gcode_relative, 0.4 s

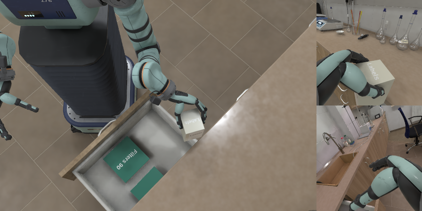R 445 -3 1167, 60 68 -41, 68 -71 -18, 81, tips 13 -10 103, 18 89 104, 3 90 105. L 406 451 1015, 75 21 -63, 27 -96 -1, 54, tips 13 -6 105, 18 -72 105, 3 -73 105. Camera 649 359 1952, -30 -1 -95, 0 100 -1

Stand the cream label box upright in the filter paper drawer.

T2 G91 G1 X11.9 Y-46.0 Z-22.9 A0.0 B0.1 C-16.1 S39.8
T2 M100 (thumb) 1.6 -0.6 0.1
